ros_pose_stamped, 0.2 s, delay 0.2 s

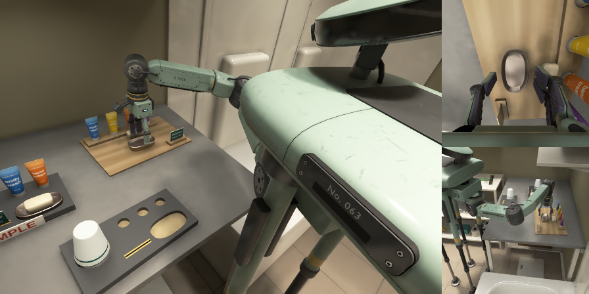R 661 274 896, -1 -1 -100, 95 30 -1, 72. Base. Camera -92 371 1408, 70 -41 -58, -40 -90 14
pose: {position: {x: 0.6607, y: 0.2736, z: 0.8962}, orientation: {x: 0.593, y: 0.805, z: -0.005, w: 0.000}}
gripper: {position: 0.0720}
base: {forward: 0.0000, left: 0.0000, turn_left: 0.000}

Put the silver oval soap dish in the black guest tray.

pose: {position: {x: 0.6605, y: 0.2736, z: 0.8799}, orientation: {x: 0.593, y: 0.805, z: -0.005, w: 0.000}}
